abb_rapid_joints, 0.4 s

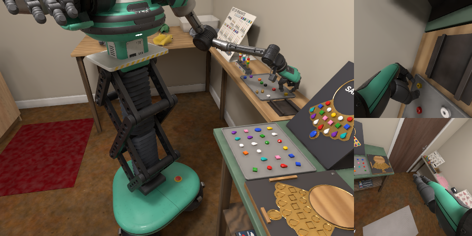R joints 66 111 -33 127 103 -76 25, 342 -377 1263, 0 0 -100, 100 0 0, 30, tips 55 104 74, 27 143 97, 5 153 102, -18 145 97, -40 123 85. L joints 5 34 0 88 -4 -69 25, 446 516 833, -21 37 -90, -88 -47 1, 12, tips 15 -28 125, 15 -65 125, 6 -44 75, -10 -40 66, -21 -39 60. Torso joints 353. Base. Camera 799 -507 1334, -62 57 -55, 70 72 -4
T_ROB_R: MoveAbsJ [66.0,110.7,-33.3,126.7,102.6,-75.6,24.7], vmax, fine, tool0;
T_ROB_R: g_MoveTo 29.5;
T_ROB_R: Set_thumb [55.2,103.7,74.4];
T_ROB_R: Set_index [26.6,143.1,97.2];
T_ROB_R: Set_middle [4.5,153.3,102.2];
T_ROB_R: Set_ring [-17.6,144.7,97.3];
T_ROB_R: Set_little [-39.8,122.6,85.4];
T_ROB_L: MoveAbsJ [4.6,33.9,-0.1,88.0,-4.2,-69.0,25.3], vmax, fine, tool0;
T_ROB_L: g_MoveTo 11.7;
T_ROB_L: Set_thumb [15.1,-28.0,124.6];
T_ROB_L: Set_index [15.4,-65.4,125.3];
T_ROB_L: Set_middle [6.5,-44.0,74.5];
T_ROB_L: Set_ring [-9.8,-40.1,66.1];
T_ROB_L: Set_little [-21.3,-39.0,59.7];
Set_torso [352.6];
Set_base [0.0,0.0,0.0];

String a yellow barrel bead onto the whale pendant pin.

T_ROB_R: g_MoveTo 29.4;
T_ROB_R: Set_thumb [55.2,103.6,74.4];
T_ROB_R: Set_index [26.7,143.2,97.1];
T_ROB_R: Set_middle [4.5,153.4,101.3];
T_ROB_R: Set_ring [-17.8,144.4,97.8];
T_ROB_R: Set_little [-39.9,122.6,85.3];
T_ROB_L: MoveAbsJ [4.6,33.6,-0.2,86.7,-4.0,-67.3,25.2], vmax, fine, tool0;
T_ROB_L: Set_thumb [14.8,-28.7,124.7];
T_ROB_L: Set_index [14.7,-66.2,126.0];
T_ROB_L: Set_middle [6.4,-43.9,74.5];
T_ROB_L: Set_ring [-9.8,-40.1,66.5];
T_ROB_L: Set_little [-21.5,-39.2,59.5];
Set_base [0.1,0.0,0.0];
